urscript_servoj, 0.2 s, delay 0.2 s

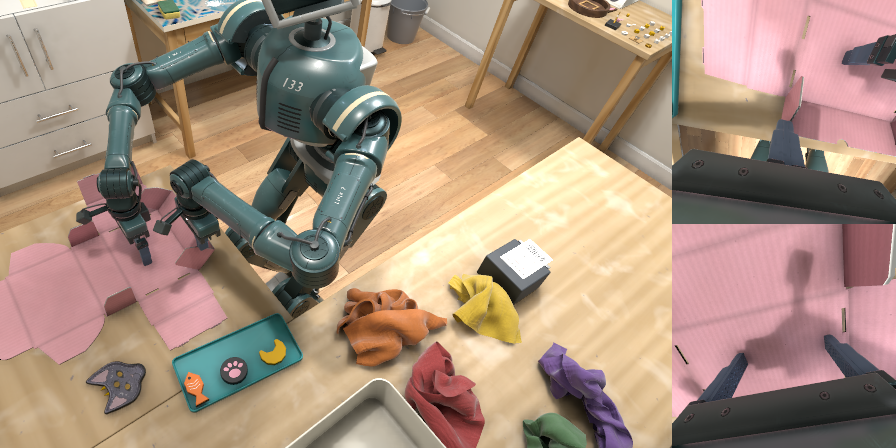R joints 73 15 -88 76 -106 84 -117, 500 -35 15, 1 0 -100, -1 -100 0, 107. L joints 79 36 -86 113 -99 91 -104, 392 107 91, 0 0 -100, -1 -100 0, 0. Torso joints 348. Base. Camera 639 759 985, -46 -45 -76, -78 62 10
servoj([1.2825, 0.2564, -1.5350, 1.3312, -1.8459, 1.4674, -2.0423]) # right
rq_move(7) # right
servoj([1.3821, 0.6308, -1.5031, 1.9805, -1.7222, 1.5890, -1.8078]) # left
rq_move(255) # left
set_torso([0.348])
set_base([0.000, 0.000, 0.0000])

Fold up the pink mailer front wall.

servoj([1.2730, 0.2279, -1.5610, 1.2962, -1.8613, 1.4757, -2.0365]) # right
rq_move(5) # right
servoj([1.3836, 0.5748, -1.5028, 1.7769, -1.7301, 1.5654, -1.9516]) # left
set_torso([0.347])
set_base([0.000, 0.000, 0.0001])
